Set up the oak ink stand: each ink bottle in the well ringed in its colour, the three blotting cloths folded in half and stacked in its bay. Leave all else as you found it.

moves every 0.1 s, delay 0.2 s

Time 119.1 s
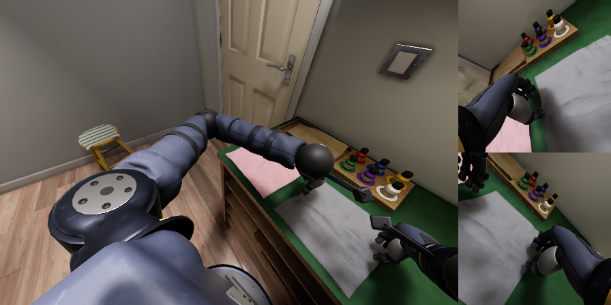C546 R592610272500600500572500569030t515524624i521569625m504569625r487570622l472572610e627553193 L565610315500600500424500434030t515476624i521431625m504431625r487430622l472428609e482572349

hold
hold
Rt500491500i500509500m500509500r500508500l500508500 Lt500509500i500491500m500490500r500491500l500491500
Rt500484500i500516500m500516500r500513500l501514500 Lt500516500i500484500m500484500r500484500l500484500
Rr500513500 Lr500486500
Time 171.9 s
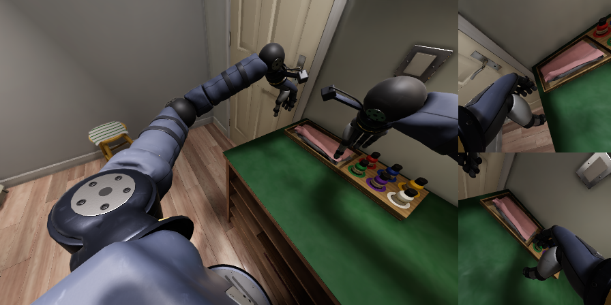C546 R584581332500600500572500570061t515509624i521584625m504584625r488585622l472587609e609542245 L553581386500600500419500441060t515491624i521416625m504416625r487416622l472413610e462565353

hold
hold
hold
hold
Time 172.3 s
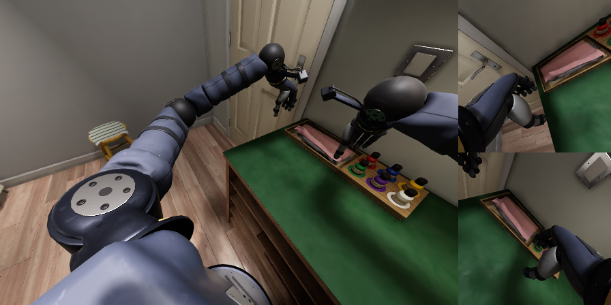C546 R584581332500600500572500570061t515509624i521584625m504584625r488585622l472587609e609542245 L553581386500600500419500441060t515491624i521416625m504416625r487416622l472413610e462565353

done
